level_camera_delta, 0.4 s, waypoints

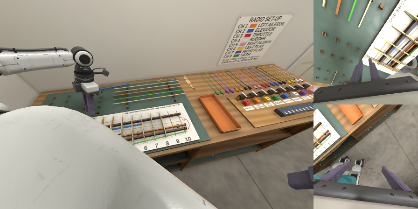R 314 234 -18, 0 100 0, 83 0 -56, 128. L -339 420 327, -22 94 -27, 76 -1 -65, 22. Base. Head 34 49. Camera 503, 0 75 66, 100 0 0

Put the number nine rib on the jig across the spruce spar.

R500500500 L353507519500543500500 B500500500
